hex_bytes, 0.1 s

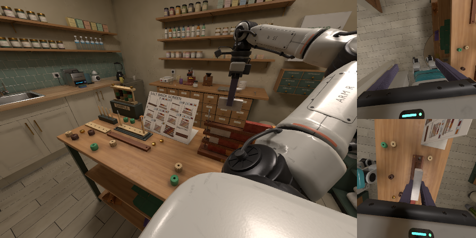R 234 192 512, 0 100 0, 45 0 89, 25. L -299 33 -33, 0 100 0, 46 0 89, 128. Base. Head -63 29. Camera 525, 0 48 88, 100 0 0

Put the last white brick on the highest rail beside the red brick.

800800800800800800FF780080080080080080000076D8017FC800800
